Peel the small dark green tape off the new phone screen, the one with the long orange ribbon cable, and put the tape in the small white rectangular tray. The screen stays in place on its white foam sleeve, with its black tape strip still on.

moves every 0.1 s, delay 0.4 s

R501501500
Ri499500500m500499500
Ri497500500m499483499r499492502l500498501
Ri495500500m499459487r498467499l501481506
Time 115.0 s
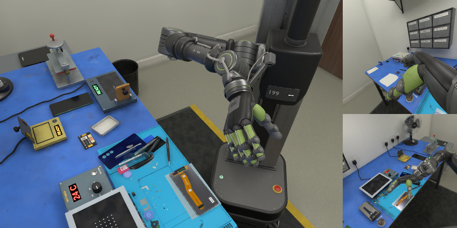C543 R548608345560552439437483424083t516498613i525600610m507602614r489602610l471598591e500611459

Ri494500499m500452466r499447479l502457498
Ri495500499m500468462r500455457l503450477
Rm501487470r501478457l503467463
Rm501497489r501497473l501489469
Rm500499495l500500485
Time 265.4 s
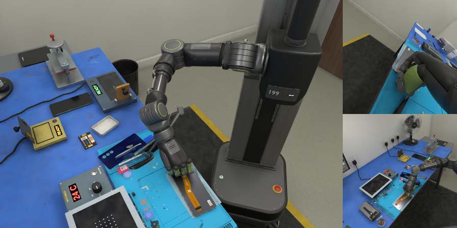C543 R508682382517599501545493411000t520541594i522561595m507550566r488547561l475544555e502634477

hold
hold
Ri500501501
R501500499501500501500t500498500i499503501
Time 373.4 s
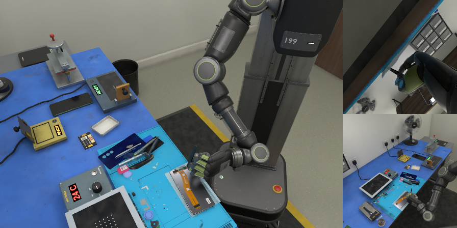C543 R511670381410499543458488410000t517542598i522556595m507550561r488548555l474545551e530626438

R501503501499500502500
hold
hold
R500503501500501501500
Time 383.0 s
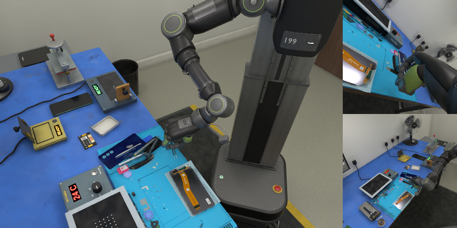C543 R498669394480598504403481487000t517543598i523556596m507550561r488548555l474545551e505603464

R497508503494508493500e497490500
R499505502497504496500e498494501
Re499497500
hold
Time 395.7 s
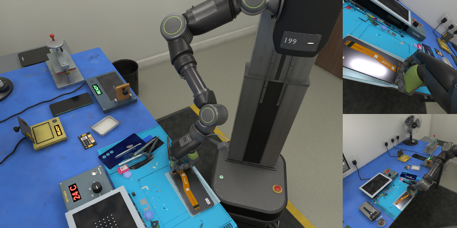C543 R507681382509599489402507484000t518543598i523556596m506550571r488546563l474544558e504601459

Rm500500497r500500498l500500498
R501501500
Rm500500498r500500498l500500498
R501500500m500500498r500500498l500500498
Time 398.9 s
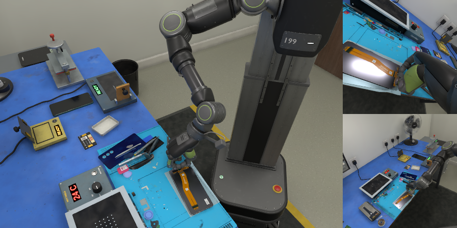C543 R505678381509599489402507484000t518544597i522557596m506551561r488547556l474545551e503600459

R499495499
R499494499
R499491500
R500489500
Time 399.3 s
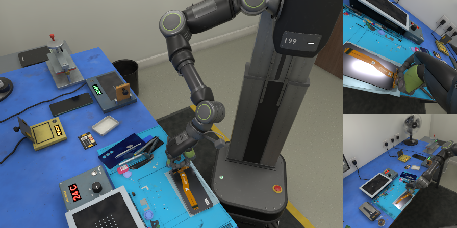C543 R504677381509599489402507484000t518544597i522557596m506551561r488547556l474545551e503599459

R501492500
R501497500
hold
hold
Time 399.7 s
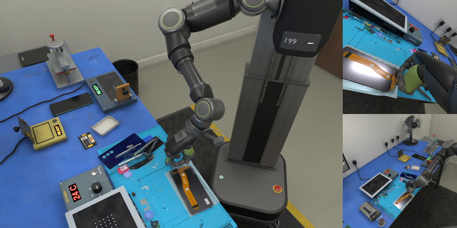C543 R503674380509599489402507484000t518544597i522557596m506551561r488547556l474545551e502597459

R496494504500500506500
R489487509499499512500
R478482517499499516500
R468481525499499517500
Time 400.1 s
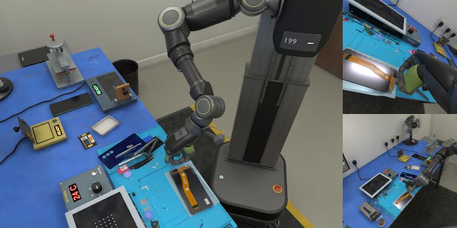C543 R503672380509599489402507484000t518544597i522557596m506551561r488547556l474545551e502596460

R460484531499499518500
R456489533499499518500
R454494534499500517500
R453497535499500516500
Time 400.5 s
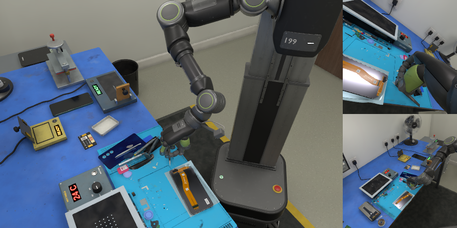C543 R497666385493599488402491483000t518544597i522557596m506551561r488547556l474545551e501593462

R452499535501499510500
R451501536502498503500e503468511
R450502535503497498500
R450504535504497496500
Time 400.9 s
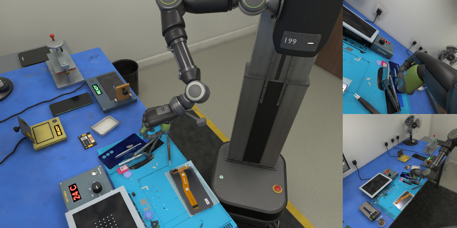C543 R478662399469594487407467482000t518544597i522557596m506551561r488547556l474545551e500582470

R452507534504497494500
R454510533504497494500
R458514529504497494500
R465517524503497495500
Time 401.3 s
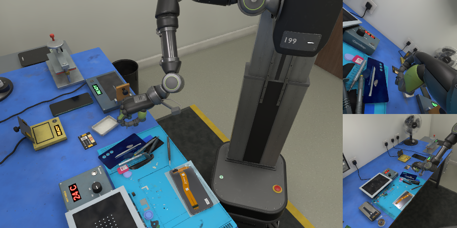C543 R458662414466593489409464478000t518544597i522557596m506551561r488547556l474545551e501570475

R476521517502498497500
R487523511501499499500
R495522504
R499518501
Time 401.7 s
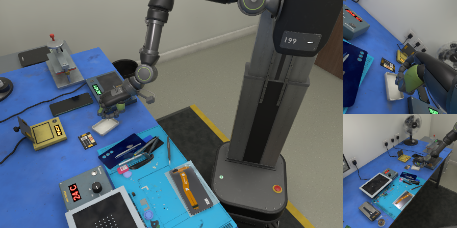C543 R440667427475596492408474472000t518544597i522557596m506551561r488547556l474545551e502567476

R501514500
R501510500
R501505499
R502503499
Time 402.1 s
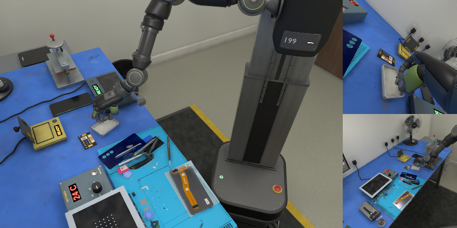C543 R435675432477597493408476470000t518544597i522557596m506551561r488547556l474545551e501574475

hold
hold
Rt501504498i501497498
Rt500499500i500499500
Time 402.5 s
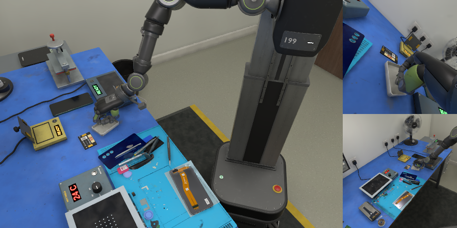C543 R435679432477597493408476471000t518544597i522557596m506551561r488547556l474545551e500577474

Ri500501500
Rt500498500i499502500
Rt500498500i499503501
Rt500497500i499503501
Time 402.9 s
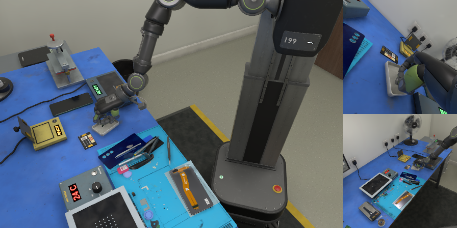C543 R435679432477597493408476471000t518544597i523557596m506551561r488547556l474545551e500577474

Rt500492500i499508502m500499503r500500501l500499503
Ri499508501m500500505r500498503
Rm500500505r500499505
Rm500500505r500500504l500500504
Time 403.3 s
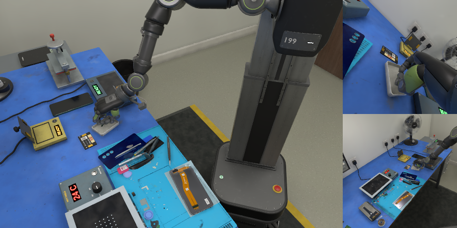C543 R435679432477597493408476471000t518542597i522559596m506551561r488547556l474545551e500577474

Rm500500504r500500502
Rm500500504r500500503l500500503
Rr500500503
hold
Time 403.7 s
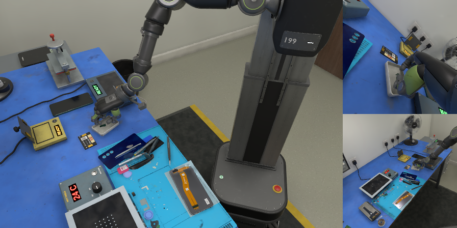C543 R435679432477597493408476471008t518535597i521567597m506551566r488546560l474544554e500577474

R500500500
R500499500
R500497500
R501495499
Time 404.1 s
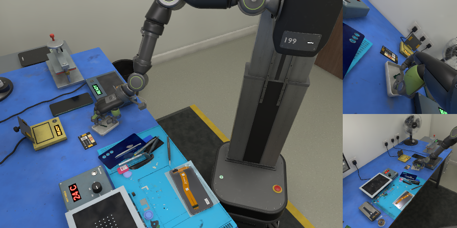C543 R435679432477597493408476471009t518534597i521567598m506550570r488546563l474544558e500577474

R501492499
R501488500
R501488500
R501493500
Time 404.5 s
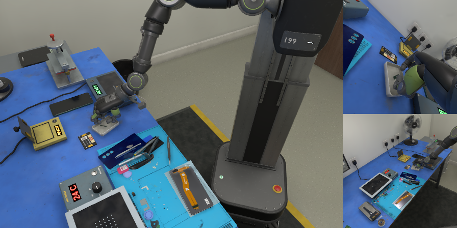C543 R435678432477597493408476471009t518534597i521567598m506550570r488546564l474544558e500577474

hold
hold
hold
hold
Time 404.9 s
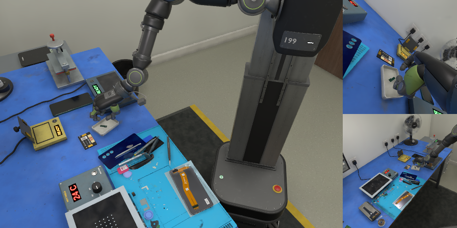C543 R435673432477597493408476471009t518534597i521567598m506550570r488546564l474544558e501573475

hold
hold
hold
hold
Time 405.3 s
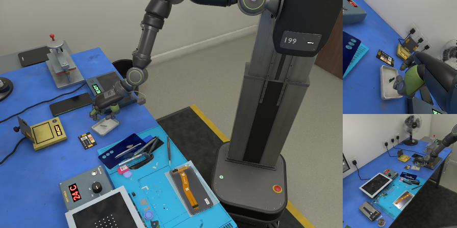C543 R435673432477597493408476471009t518534597i521567598m506550570r488546564l474544558e501573475

R504488499t501498500i500502500e501487500
R508474498t501492500i499507500e504473503
R513460497t500487500i498512500e508461506
R520453495t500488501i498513501e512456506
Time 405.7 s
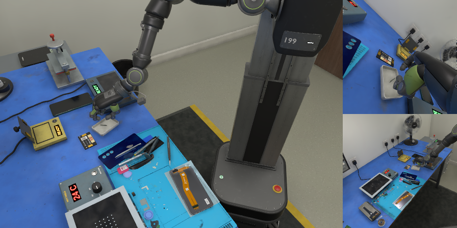C543 R435673432477597493408476471009t518534597i521567598m506550570r488546564l474544558e501573475

R526450495t500490502e517452506
R530452494e521453505
R531458494i500502500e523458504
R530467495
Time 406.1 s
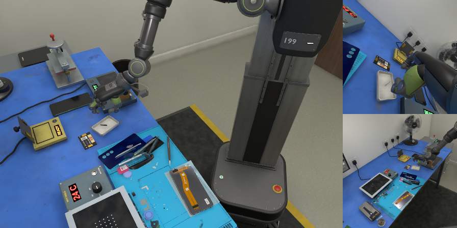C543 R438661431476597493408475471022t518525597i520576598m506550570r488546564l474544558e502564476

R520481497
hold
R501500499
R500501500
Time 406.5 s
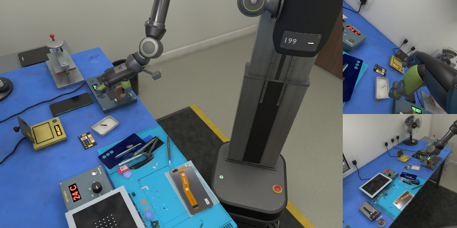C543 R450643428476597493408475471033t519518599i519583598m506550570r488546564l474544558e510545478

hold
hold
hold
hold
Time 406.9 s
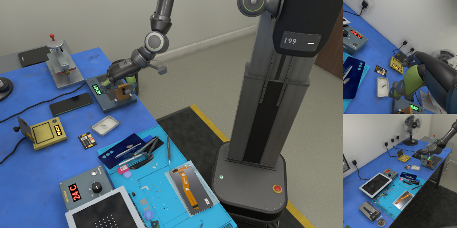C543 R453640428477597493408476471033t519518599i519583598m506550571r488546564l474544558e514541479

hold
hold
hold
hold
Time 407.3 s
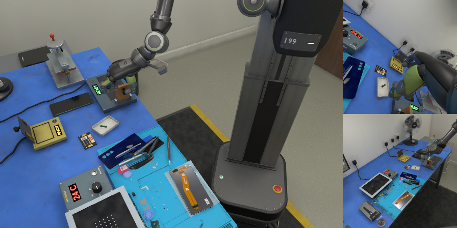C543 R453640428477597493408476471033t519518599i519583598m506550571r488546564l474544558e514540479

hold
hold
hold
hold
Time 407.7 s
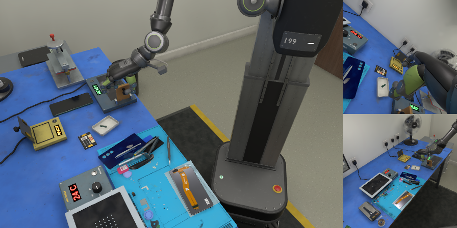C543 R453639428477597493408476471033t519518599i519583598m506550571r488546564l474544558e514540479

hold
hold
hold
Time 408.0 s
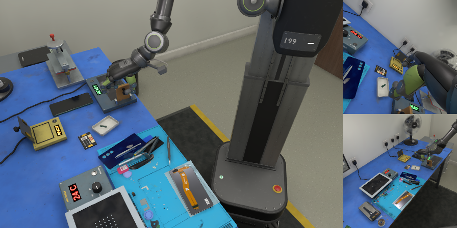C543 R453640428477597493408476471033t519518599i519583598m506550571r488546564l474544558e514540479

hold
hold
hold
hold
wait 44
done
